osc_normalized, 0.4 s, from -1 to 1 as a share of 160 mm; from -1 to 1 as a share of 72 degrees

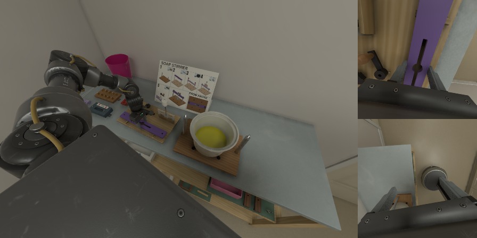R 431 -380 387, 0 0 -100, -92 -39 0, 110. L 385 550 34, 0 2 -100, -99 -13 -1, 51. Base. Head 37 51. Camera 111 46 719, 51 38 -78, 60 -80 0

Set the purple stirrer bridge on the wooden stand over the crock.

[0.000, 0.000, 0.000, 0.000, 0.000, 0.000, -1.00, 0.006, -0.127, 0.395, 0.000, 0.000, 0.000, 0.24, 0.000, 0.000, 0.000, 0.000, 0.000]
